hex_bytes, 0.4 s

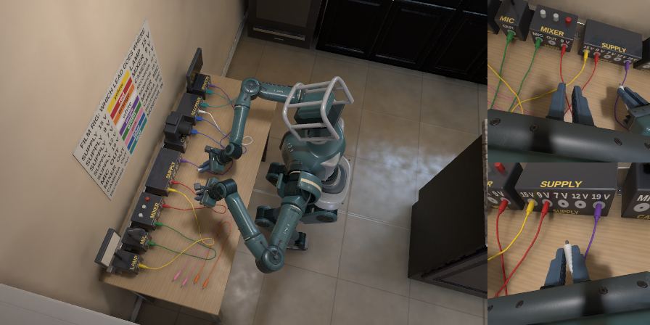R -167 1571 767, -71 70 -7, -10 0 99, 11. L -162 1444 579, -59 79 16, 25 -1 97, 12. Base. Camera 2429, 2 89 45, 100 -2 0

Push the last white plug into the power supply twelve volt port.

8DE8929DA58C800A75FFF800800800800800800E4A800800800
